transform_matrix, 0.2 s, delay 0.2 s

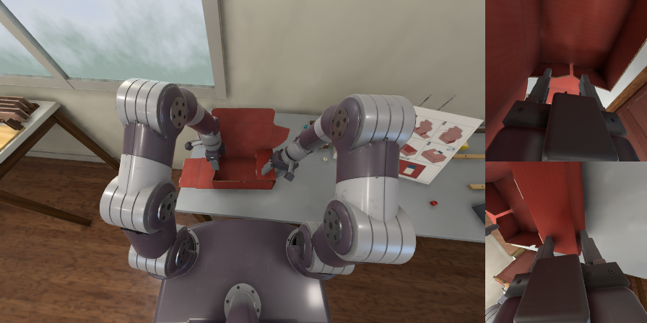R 359 -118 88, 0 40 -92, -2 -92 -40, 54. L 421 114 85, 3 1 -100, -100 1 -3, 56. Base. Head 0 57. Camera 10 -2 713, 54 0 -84, 0 -100 0
right matrix: 1.000 -0.017 -0.002 0.359 -0.014 -0.915 0.403 -0.118 -0.008 -0.403 -0.915 0.088; gripper: 0.054
left matrix: -0.009 -1.000 0.029 0.421 -1.000 0.009 0.006 0.114 -0.006 -0.029 -1.000 0.085; gripper: 0.056
base: 0.000 0.000 0.000
head: 0.001 0.995

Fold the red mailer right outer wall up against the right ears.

right matrix: 0.994 -0.010 -0.110 0.358 0.022 -0.957 0.289 -0.121 -0.108 -0.289 -0.951 0.064
left matrix: -0.009 -1.000 0.026 0.422 -1.000 0.009 0.005 0.115 -0.005 -0.026 -1.000 0.084
